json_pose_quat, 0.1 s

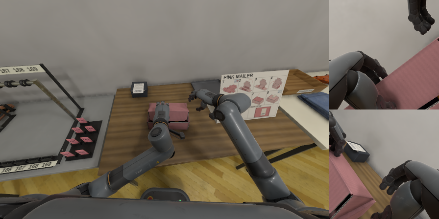R 551 -150 942, 31 21 -93, 78 51 37, 47, tips 17 15 123, 26 78 125, 6 78 125, -15 78 121. L 505 14 912, 58 3 -81, -81 -1 -58, 42, tips 17 -18 123, 26 -76 125, 6 -75 124, -15 -76 121. Base. Head 2 49. Camera 127 3 1381, 65 2 -76, 3 -100 0
{"right": {"position": [0.551, -0.150, 0.942], "rotation": [0.088, 0.466, 0.864, 0.169], "gripper": 0.047, "thumb": [0.017, 0.015, 0.123], "index": [0.026, 0.078, 0.125], "middle": [0.006, 0.078, 0.125], "ring": [-0.015, 0.078, 0.121]}, "left": {"position": [0.505, 0.014, 0.912], "rotation": [0.224, -0.679, 0.667, -0.208], "gripper": 0.042, "thumb": [0.017, -0.018, 0.123], "index": [0.026, -0.076, 0.125], "middle": [0.006, -0.075, 0.124], "ring": [-0.015, -0.076, 0.121]}, "base": [0.000, 0.000, 0.000], "head": [0.032, 0.861]}

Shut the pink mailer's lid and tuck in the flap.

{"right": {"position": [0.552, -0.150, 0.941], "index": [0.026, 0.077, 0.125], "middle": [0.006, 0.079, 0.125]}, "left": {"position": [0.507, 0.014, 0.911], "rotation": [0.223, -0.680, 0.666, -0.211], "gripper": 0.041, "thumb": [0.017, -0.018, 0.124], "index": [0.026, -0.075, 0.125], "middle": [0.006, -0.076, 0.124]}}
